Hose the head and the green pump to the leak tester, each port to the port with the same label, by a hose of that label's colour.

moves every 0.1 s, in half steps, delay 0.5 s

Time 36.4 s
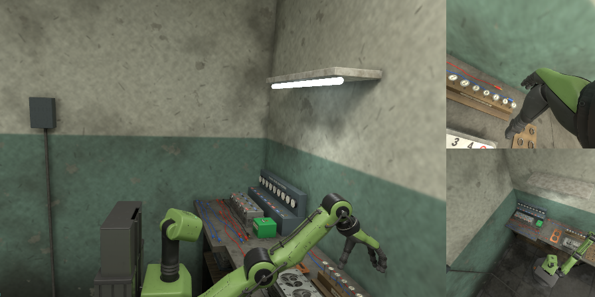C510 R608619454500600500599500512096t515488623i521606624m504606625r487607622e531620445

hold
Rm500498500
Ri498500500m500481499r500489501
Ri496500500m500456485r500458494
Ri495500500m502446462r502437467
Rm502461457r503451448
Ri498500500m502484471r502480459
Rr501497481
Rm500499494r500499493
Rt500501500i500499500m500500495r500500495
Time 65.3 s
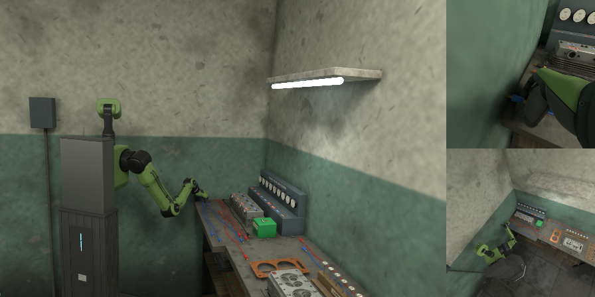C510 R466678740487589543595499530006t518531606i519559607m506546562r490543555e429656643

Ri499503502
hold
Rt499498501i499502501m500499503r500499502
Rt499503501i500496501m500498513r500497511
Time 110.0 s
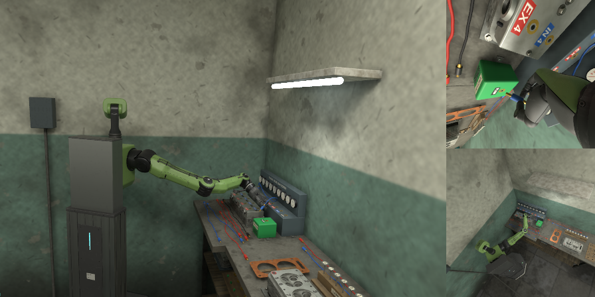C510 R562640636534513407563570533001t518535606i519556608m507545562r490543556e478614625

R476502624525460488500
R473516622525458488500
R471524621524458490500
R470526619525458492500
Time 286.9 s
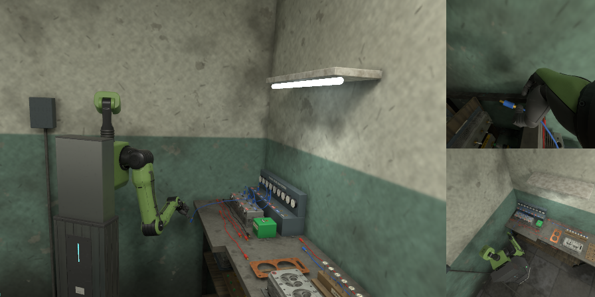C510 R449687696564571530464493593014t517526606i517568608m506544574r490540566e416658588

R518520512499502498500
R520520512
R520522512
R519520510500502500500
R514514507
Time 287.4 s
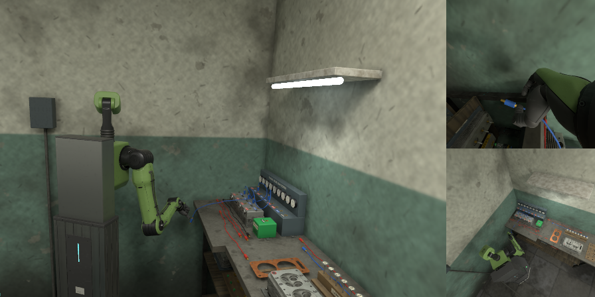C510 R451689697564571529465494593014t517526606i517568608m506544574r490540566e417658590

R508508503
R505506502
hold
hold
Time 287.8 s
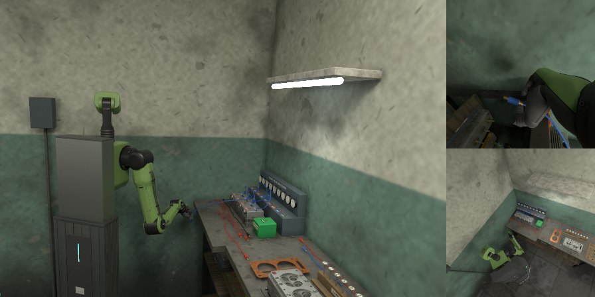C510 R455693699565571528465494594014t517526606i517568608m506544574r490540566e419658593

hold
hold
Rt500504500i501495500
hold
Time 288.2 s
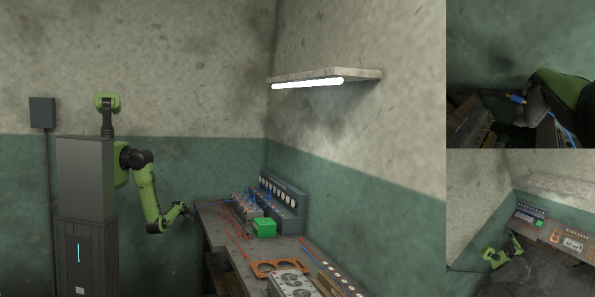C510 R457695700565571528466494594014t517526606i517568608m506544574r490540566e420658594

Rt500504500i500495500
Ri500495500
Rt500502500i500495500
Rt500502500i501494500
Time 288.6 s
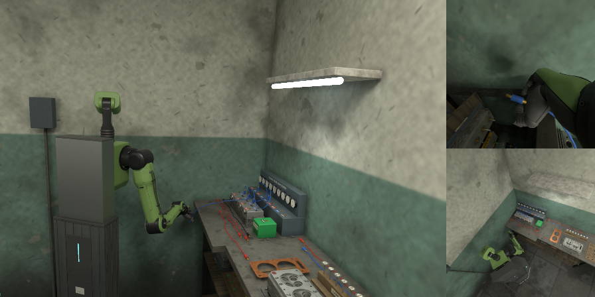C510 R457695700565571528466494594014t517526606i517568608m506544574r490540566e420658594

Rt500503500i501494500
Rt501502499i501497498
Rt502512494i503488492m500500498r500500498
Rt503521487i504481485m500500497r500500497
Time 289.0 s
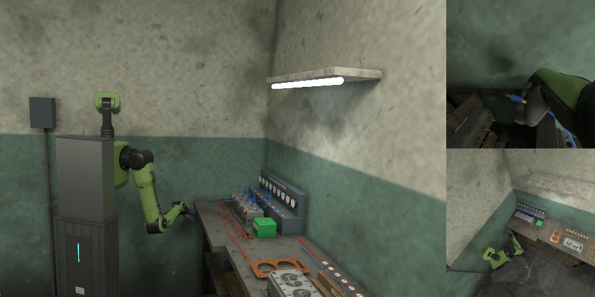C510 R457695700565571528466494594006t517531606i518561608m506544574r490540566e420658594

Rt503526484i502477482m500500497r500500497
Rt505526483i500477483m500500497r500500497
Rt505525483i504476482m500500497r500500497
Rm500500497r500500497
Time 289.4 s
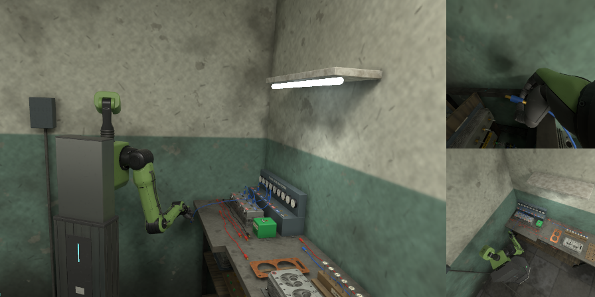C510 R457695700565571528466494594003t518532606i519557608m506544574r490540566e420658594

Rm500500497r500500497
hold
Ri506476481m500500497r500501497
hold
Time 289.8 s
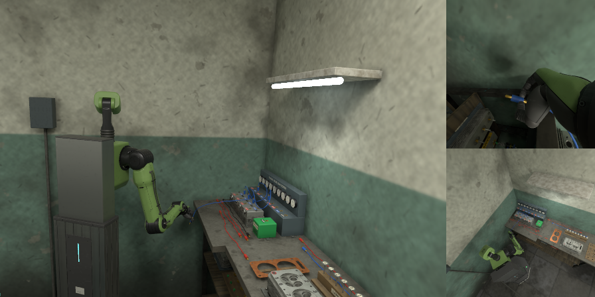C510 R457695700565571528466494594000t517534606i519556608m506544570r490541562e420658594

R500496500
R500488500500500500500m500501498r500501499
R494472500
R486452501501502502500
R484426508500506506500
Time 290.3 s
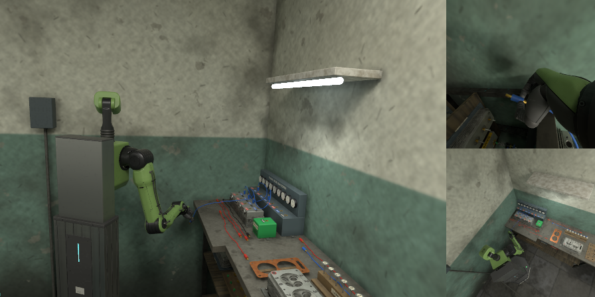C510 R457695700565571528466494594000t517535606i518556608m507544565r490541557e420658594

R494398517503512512500
R515384526503518514500
R538386532504522511500
R561394534505524507500
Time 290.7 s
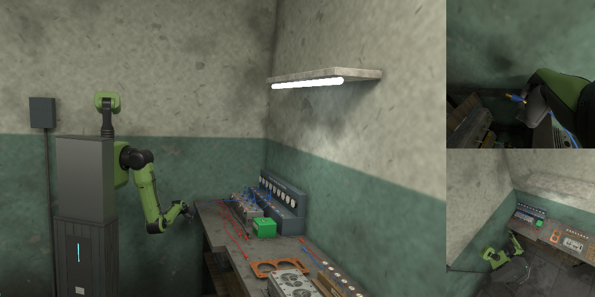C510 R456691700565571528466494594001t517535606i518556608m507545563r490542556e420658594

R578404534504522500500
R589412529506518493500
R596420526504516488500
R601424520502512482500
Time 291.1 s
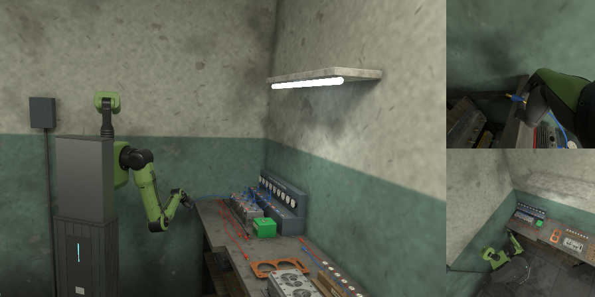C510 R457671704562575523476490597001t517535606i518556608m507545563r490542556e425656603

R601426516501510480500
R602426509502508478500
R603426504499508477500
R601426501496506474500
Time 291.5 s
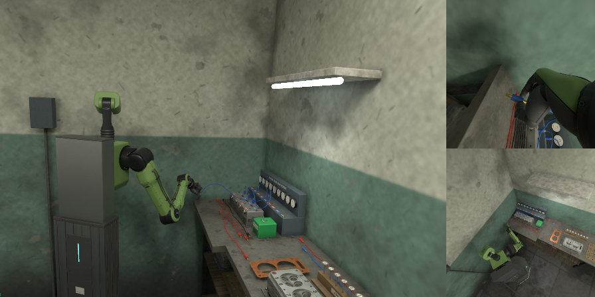C510 R473652710566574517490486599001t517535606i518556608m507545563r490542556e438648615

R598422498493504472500
R575430494490502474500
R541446495488498481500
R512468497489498489500t503524484i506476480r500501500
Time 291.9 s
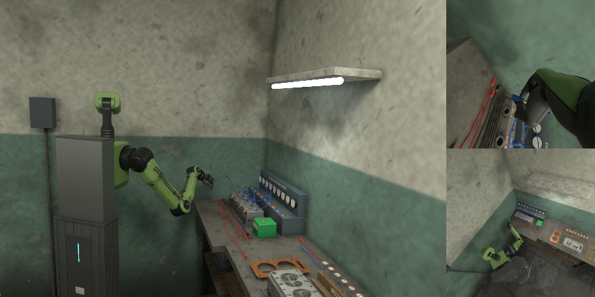C510 R494637713576564512496487599001t517535606i518556608m507545563r490542556e450639620

hold
hold
hold
hold
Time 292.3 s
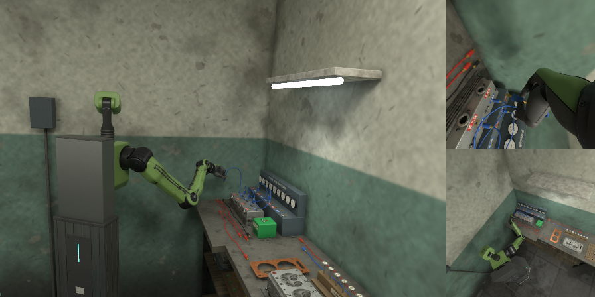C510 R511622713587550507496493600001t517535606i518556608m507545563r490542556e457631624

hold
R498500501499498498500 B503500496
B514500486
R499500503500500500500 B530499470
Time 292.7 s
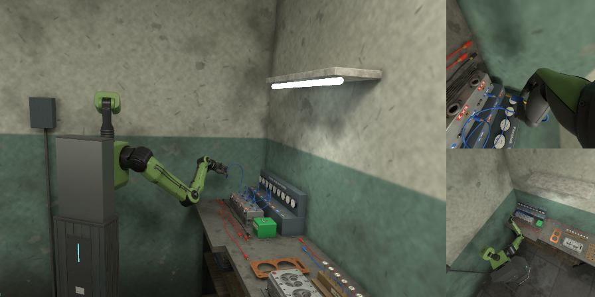C510 R512619713588547505496497600001t517535606i518556608m507545563r490543556e457630625

R503504503 B545498455
B555497446
B557497445
B553498449
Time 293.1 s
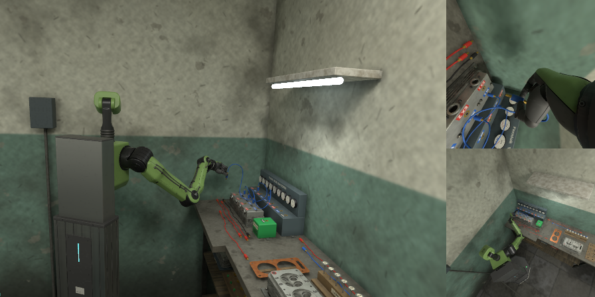C510 R512619712588546505495497600001t517535606i518556608m507545563r490543556e458631625

B542498459
B527499473
R497496497
R495494498
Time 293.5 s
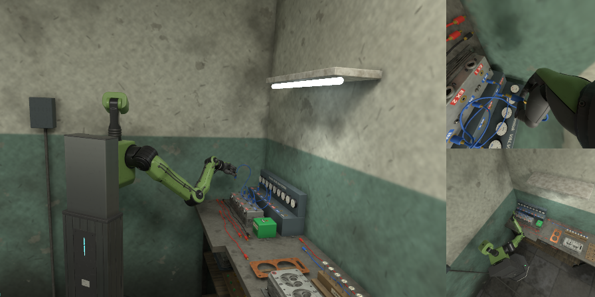C510 R533619709588547494509497600001t517535606i518556608m507545563r490543556e469631629

hold
hold
Rt502523484i506475479
hold
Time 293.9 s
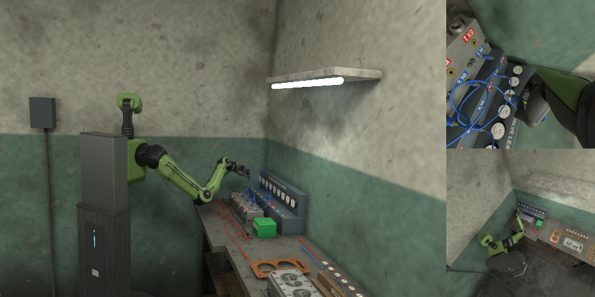C510 R549620705587547484519497598001t517535606i518556608m507545563r490543556e475631631

hold
hold
hold
hold
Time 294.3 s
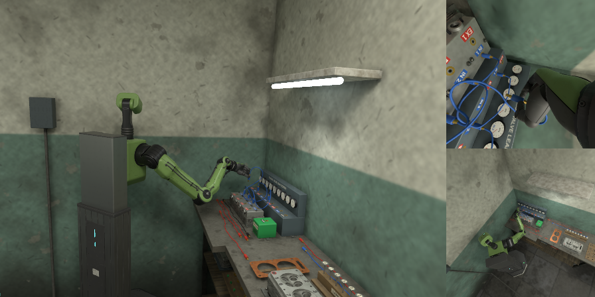C510 R548619705587547485518497598001t517535606i518556608m507545563r490543556e475631632

hold
hold
hold
hold
